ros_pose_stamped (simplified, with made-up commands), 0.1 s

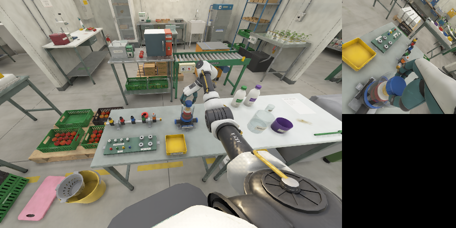R 560 -360 188, 1 0 -100, 16 99 0, 40, tips 17 19 124, 24 74 125, 7 74 125, -10 42 56, -22 42 51. Base. Head -22 46. Camera 66 -35 685, 64 -26 -72, -38 -93 0
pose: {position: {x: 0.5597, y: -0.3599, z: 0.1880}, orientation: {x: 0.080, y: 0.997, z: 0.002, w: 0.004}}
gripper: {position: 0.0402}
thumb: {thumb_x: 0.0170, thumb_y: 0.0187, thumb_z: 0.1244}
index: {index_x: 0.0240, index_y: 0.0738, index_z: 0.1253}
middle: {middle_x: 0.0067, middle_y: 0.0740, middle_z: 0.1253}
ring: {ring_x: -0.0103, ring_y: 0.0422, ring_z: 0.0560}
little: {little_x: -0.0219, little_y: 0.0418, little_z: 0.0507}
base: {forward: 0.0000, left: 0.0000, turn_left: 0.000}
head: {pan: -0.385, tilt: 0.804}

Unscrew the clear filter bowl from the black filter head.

pose: {position: {x: 0.5596, y: -0.3601, z: 0.1881}, orientation: {x: 0.002, y: 1.000, z: -0.001, w: -0.001}}
gripper: {position: 0.0257}
thumb: {thumb_x: 0.0166, thumb_y: 0.0474, thumb_z: 0.1164}
index: {index_x: 0.0218, index_y: 0.0592, index_z: 0.1221}
middle: {middle_x: 0.0062, middle_y: 0.0595, middle_z: 0.1209}
ring: {ring_x: -0.0106, ring_y: 0.0424, ring_z: 0.0558}
little: {little_x: -0.0216, little_y: 0.0418, little_z: 0.0507}
base: {forward: 0.0001, left: -0.0002, turn_left: 0.000}
